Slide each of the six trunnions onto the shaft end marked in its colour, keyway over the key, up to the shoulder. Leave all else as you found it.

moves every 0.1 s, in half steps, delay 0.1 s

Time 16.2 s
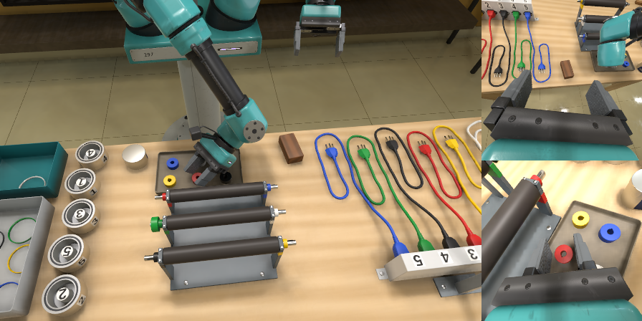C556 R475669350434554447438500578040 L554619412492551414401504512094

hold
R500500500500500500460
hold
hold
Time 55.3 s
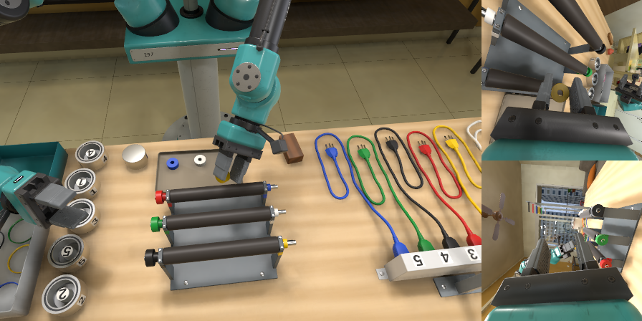C556 R430623306594489469503596474044 L498638330465563431424438482031

L572482462502486536500
L570488464498488536500
L572490462496488534500
L568494462496490534500
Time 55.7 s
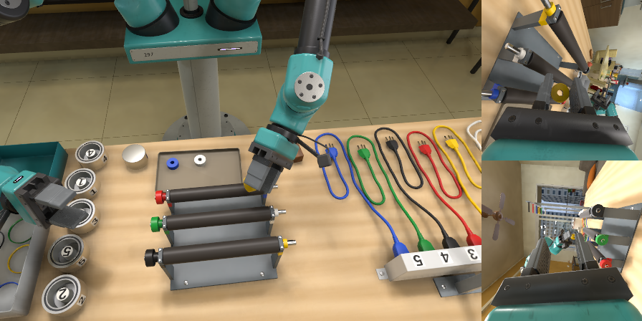C556 R430623306594489469503596474044 L513634322456554428445420474031

L566498462494492536500
L566502462492492538500
L560508462492492536500
L552516461490494535500
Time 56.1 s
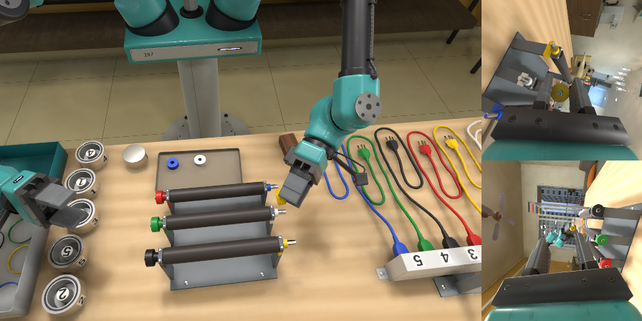C556 R430623306594489468503596474044 L528633314449538423471408474031

L546524463488496535500
L530530470488498529500
L515532477491498523500
L503526486495500514500
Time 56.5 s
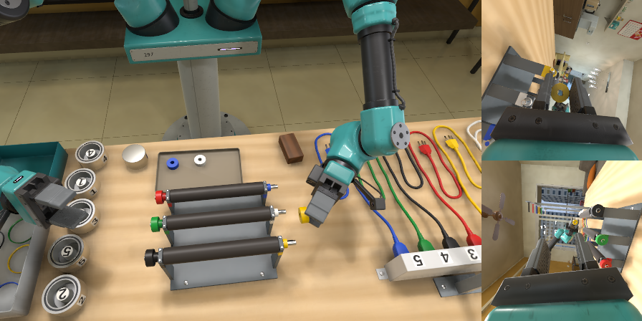C556 R430623306594489469503596474044 L538638306444519419495402481031

L498518492
hold
L500504500
hold
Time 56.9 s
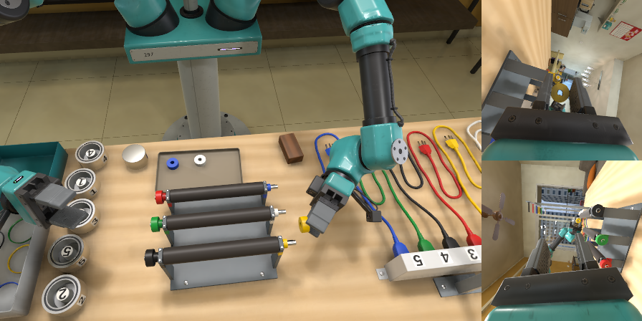C556 R430623306594489469503596474044 L538642303443513419502401483031

hold
hold
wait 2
L499504486
L498508472502500502500
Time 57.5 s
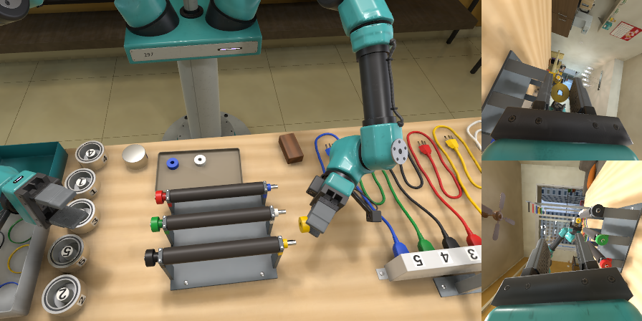C556 R430623306594489469503596474044 L538642303443513419501402483031

L494512468504500502500
L494510470
L489508477502498500500
L489502487
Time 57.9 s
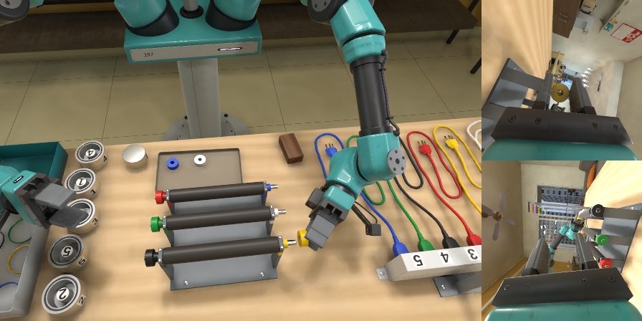C556 R430623306594489469503596474044 L537645297443514419502402481031

L488500495
L488500499
L488500499
L488500499
